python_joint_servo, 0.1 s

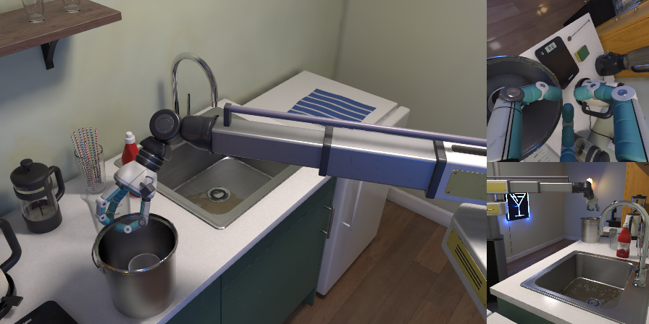R joints -72 192 210 44 -69 -9, 184 935 262, -50 54 -68, 40 84 37, 20, tips 0 -18 133, 16 9 133, -15 9 133. Torso joints 858. Camera -567 734 973, 80 -9 -59, -9 -100 3
arm.servo_j([-1.261, 0.192, 0.210, 0.760, -1.200, -0.161])
arm.gripper.move(0.020)
arm.move_thumb(0.000, -0.018, 0.133)
arm.move_index(0.016, 0.009, 0.133)
arm.move_middle(-0.015, 0.009, 0.133)
torso.move(0.858)

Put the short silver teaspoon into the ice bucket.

arm.servo_j([-1.256, 0.188, 0.206, 0.762, -1.203, -0.165])
arm.gripper.move(0.023)
arm.move_thumb(0.000, -0.021, 0.133)
arm.move_index(0.018, 0.010, 0.133)
arm.move_middle(-0.017, 0.010, 0.133)
